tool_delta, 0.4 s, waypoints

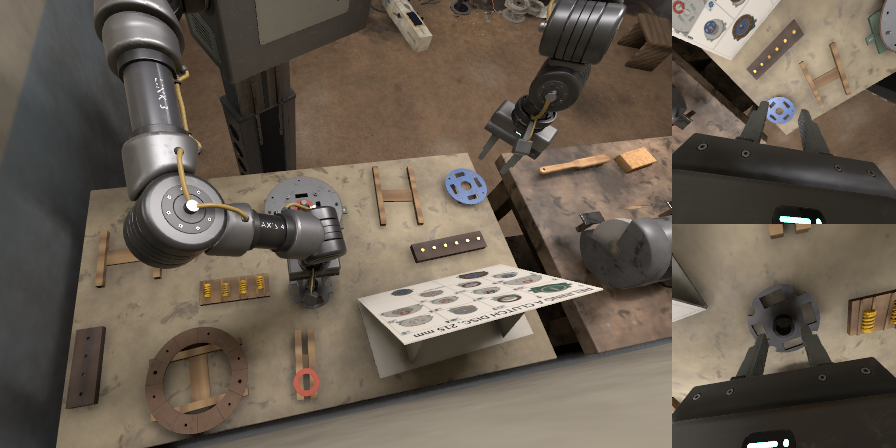R 18 821 265, 0 100 0, -99 0 -17, 46. L 394 569 458, 0 100 0, -77 0 64, 43. Base. Camera 878, 8 89 45, 100 -9 0

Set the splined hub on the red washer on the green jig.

R502499529500500502500 L500500500 B500500500
